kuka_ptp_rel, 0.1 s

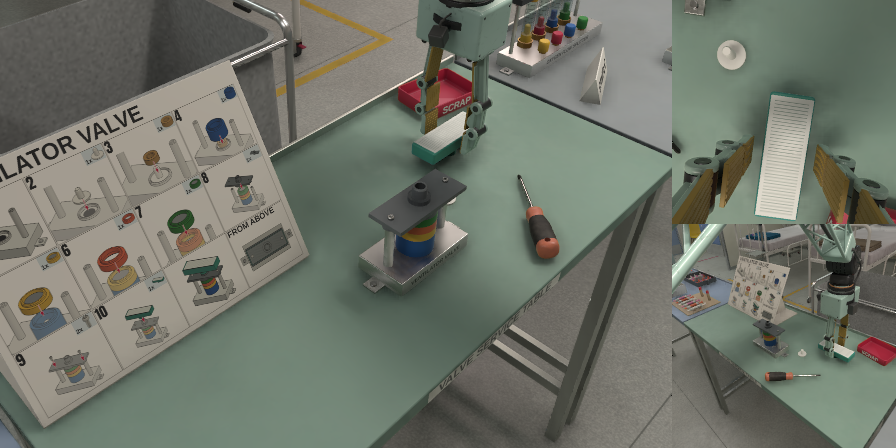R joints -11 56 73 0 51 -78, 969 188 47, 0 0 -100, 100 0 0, 74. Torso joints 156. Camera 379 1066 736, 53 -54 -66, -71 -70 0

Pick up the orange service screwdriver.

PTP_REL {A1 -0.06, A2 -0.39, A3 -0.13, A4 -0.01, A5 0.56, A6 0.55}
